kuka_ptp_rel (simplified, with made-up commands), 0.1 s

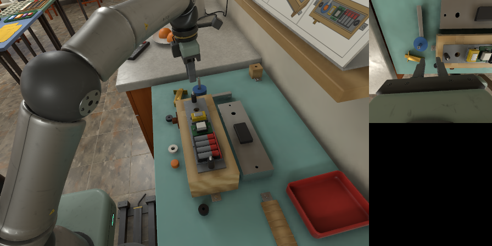R joints -18 35 43 67 -23 86 53, 471 397 149, 0 0 -100, 7 -100 0, 28. Torso joints 409. Camera 423 -174 524, 0 70 -71, 98 -13 -13

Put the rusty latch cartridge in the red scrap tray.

PTP_REL {A1 3.21, A2 -3.94, A3 0.73, A4 6.42, A5 2.19, A6 -2.84, A7 0.07}
GRIP(31.2)
